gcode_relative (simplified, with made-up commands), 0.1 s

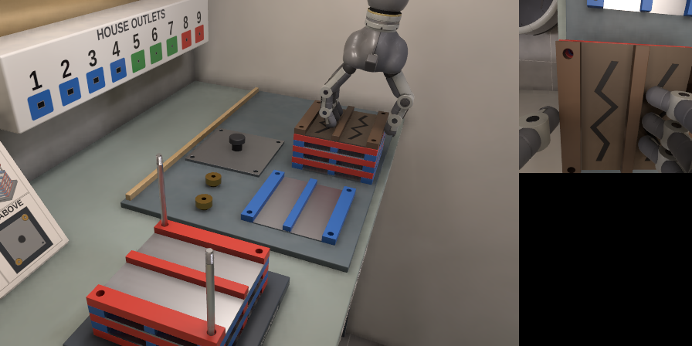R 562 -264 110, 5 1 -100, 97 25 5, 88, tips 0 -61 176, 30 51 178, 0 50 178, -30 50 178. Base. Camera 270 530 462, 47 -72 -51, -82 -57 4

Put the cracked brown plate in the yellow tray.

G91 G1 X-0.2 Y-0.1 Z0.4 A0.2 B-0.2 C0.1 S69.3
M100 (index) 0.0 -2.4 0.0
M100 (middle) 0.0 -2.4 0.0
M100 (ring) 0.0 -2.5 0.0
